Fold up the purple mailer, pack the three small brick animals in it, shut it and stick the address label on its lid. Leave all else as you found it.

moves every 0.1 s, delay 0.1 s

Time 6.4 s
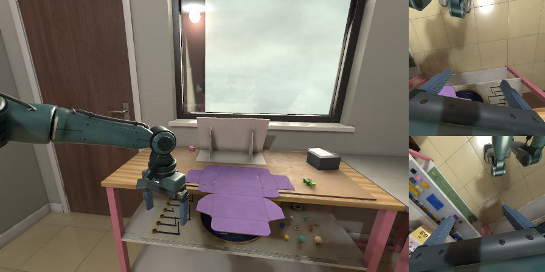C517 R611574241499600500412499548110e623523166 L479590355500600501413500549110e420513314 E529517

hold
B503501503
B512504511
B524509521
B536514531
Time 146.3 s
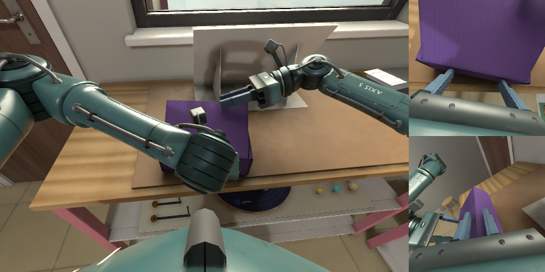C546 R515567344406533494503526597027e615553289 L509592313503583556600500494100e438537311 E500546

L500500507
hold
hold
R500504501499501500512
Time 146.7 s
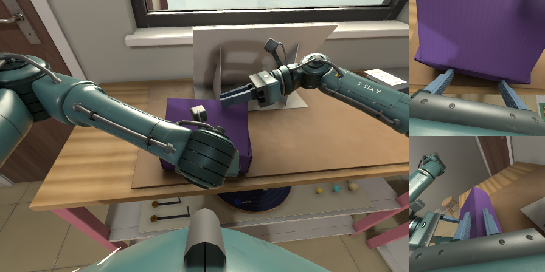C546 R515567345406533494503526597027e615553290 L509592315503583555600500494100e437537310 E500546

R501506504498502500524
R502507504
R501506503500501500518
R500506501
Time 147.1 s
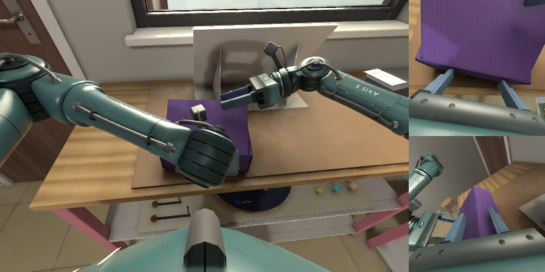C546 R516569346406533496505527596055e615554290 L509592315503583556600500495100e437537310 E500546

R500506499500500500495
R500505496
R500504493499500499494
R500504492497500499500
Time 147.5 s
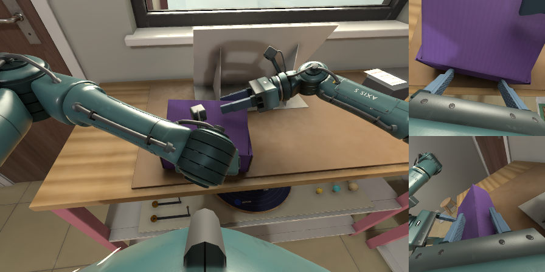C546 R516571345405532496506527596050e615555289 L509592315503583556600500495100e437537310 E500546

R500504493495499500494
R500504493495499500500
R499504493496500500497
R499504495495500500500
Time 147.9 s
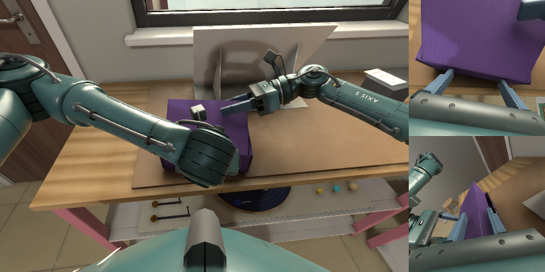C546 R516572343405532495506531595042e616556288 L509592315503583556600500495100e437537310 E500546

R499505495494499500500
hold
hold
hold
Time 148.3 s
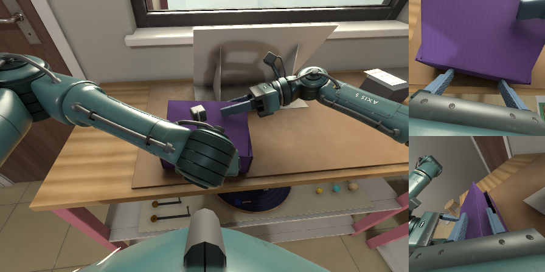C546 R516572343405531495506535593042e616556288 L509592315503583555600500494100e437537310 E500546

R499506497495498499500
R499510499490498500500
R499514501486498501500
R499518502483498501520
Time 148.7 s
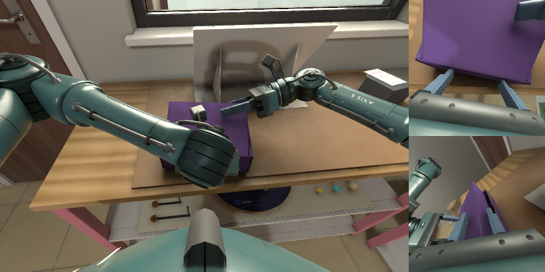C546 R516575344405530492506543590042e615557289 L509592315503583555600500494100e437537310 E500546

R499517504488498500500
R500515507495499499528
R501514509
R501521509
